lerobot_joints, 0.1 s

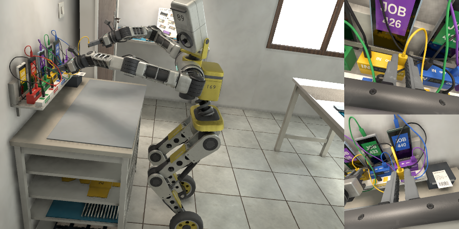R joints 110 49 -94 110 -134 69 72, 590 -204 317, 90 -4 -42, -5 -100 0, 11. L joints 100 -4 -113 47 -132 45 80, 737 -24 212, 91 -4 -41, -5 -100 0, 15. Torso joints 294. Base. Camera 291 1525 792, -11 -89 -45, -99 6 13
{"right_j1.pos": 110.1, "right_j2.pos": 49.3, "right_j3.pos": -93.9, "right_j4.pos": 109.6, "right_j5.pos": -133.8, "right_j6.pos": 69.3, "right_j7.pos": 72.0, "right_grip.pos": 10, "left_j1.pos": 99.7, "left_j2.pos": -4.1, "left_j3.pos": -112.8, "left_j4.pos": 47.2, "left_j5.pos": -132.1, "left_j6.pos": 44.6, "left_j7.pos": 79.7, "left_grip.pos": 13, "t1.pos": 294.0, "forward.pos": 0.0, "left.pos": 0.0, "turn_left.pos": 0.0}

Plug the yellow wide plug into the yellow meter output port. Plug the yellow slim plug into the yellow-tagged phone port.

{"right_j1.pos": 110.0, "right_j2.pos": 49.0, "right_j3.pos": -93.9, "right_j4.pos": 108.9, "right_j5.pos": -133.7, "right_j6.pos": 69.1, "right_j7.pos": 71.8, "right_grip.pos": 0, "left_j1.pos": 97.8, "left_j2.pos": -4.7, "left_j3.pos": -112.8, "left_j4.pos": 45.4, "left_j5.pos": -129.8, "left_j6.pos": 44.2, "left_j7.pos": 77.4, "left_grip.pos": 0, "t1.pos": 293.2, "forward.pos": 0.0, "left.pos": -0.1, "turn_left.pos": 0.0}
